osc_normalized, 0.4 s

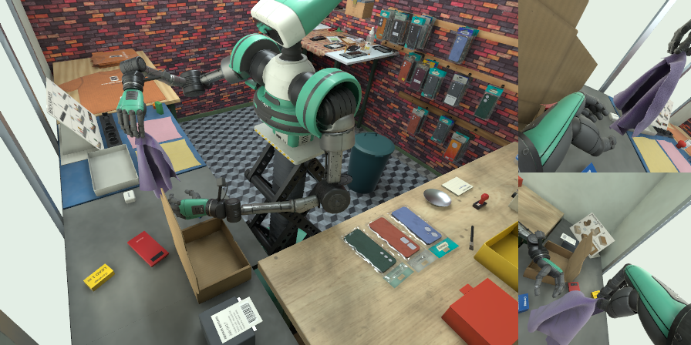R 498 -130 350, 14 20 -97, 36 90 24, 0, tips 13 37 125, 20 49 125, 4 49 125, -12 47 122, -28 49 110. L 437 -35 128, 6 -97 -25, -100 -4 -9, 40, tips 15 -19 124, 21 -74 126, 4 -74 125, -12 -75 122, -27 -77 109. Base. Camera 625 765 869, -42 -65 -63, -84 53 2

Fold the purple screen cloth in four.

[-0.018, -0.010, 0.563, 0.079, -0.068, 0.044, 1.00, 0.000, 0.000, 0.000, 0.000, 0.000, 0.000, 0.000, 0.000, 0.000, 0.000, 0.000, 0.000, 0.000, 0.000, 0.000, 0.000, 0.000, 0.000, 0.000, 0.000, 0.000, 0.17, 0.000, 0.000, 0.000, 0.000, 0.000, 0.000, 0.000, 0.000, 0.000, 0.000, 0.000, 0.000, 0.000, 0.000, 0.000, 0.000, 0.000, 0.000]
